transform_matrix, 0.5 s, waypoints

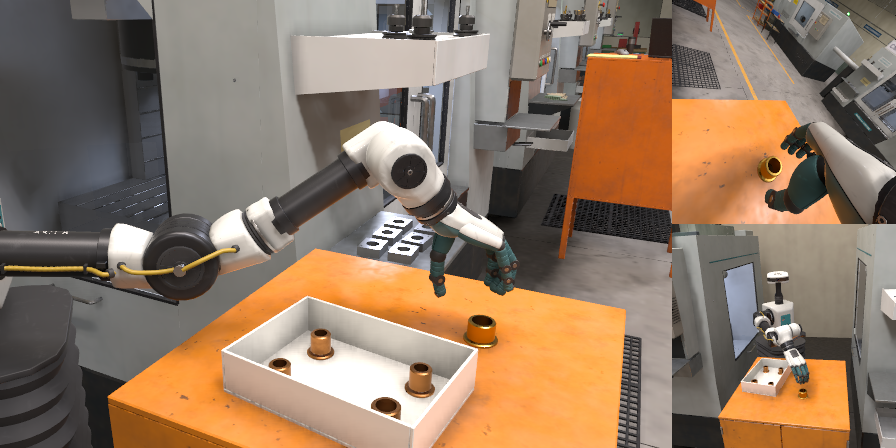R 717 -351 90, 7 5 -100, 99 -9 6, 62, tips 15 8 124, 21 85 126, 4 85 125, -12 86 122, -27 88 109. Camera 288 -1018 452, 31 89 -34, 95 -33 1
matrix: 0.086 0.994 0.067 0.717 0.995 -0.089 0.046 -0.351 0.052 0.062 -0.997 0.090; gripper: 0.062; thumb: 0.015 0.008 0.124; index: 0.021 0.085 0.126; middle: 0.004 0.085 0.125; ring: -0.012 0.086 0.122; little: -0.027 0.088 0.109

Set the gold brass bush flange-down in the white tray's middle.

matrix: 0.089 0.993 0.078 0.719 0.995 -0.092 0.045 -0.351 0.052 0.074 -0.996 0.084; thumb: 0.015 0.008 0.125
